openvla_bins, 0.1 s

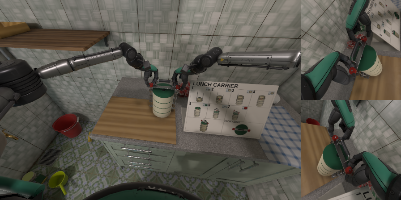R 153 -76 589, 0 70 71, -51 -61 60, 29, tips 15 25 124, 23 69 125, 6 69 125, -10 40 66, -21 39 59. L 3 -90 602, 1 71 70, -78 44 -44, 18, tips 15 -30 124, 23 -62 126, 6 -64 125, -11 -43 56, -22 -42 51. Base. Head 8 45. Camera 1505, 0 -71 -71

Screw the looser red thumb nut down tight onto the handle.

128 128 128 128 128 128 57 128 130 128 128 126 128 128 126 128 128 128 128 128 128 128 128 128 128 128 128 128 7 128 128 128 128 128 128 128 128 128 128 128 128 128 128 128 128 128 128 128 128
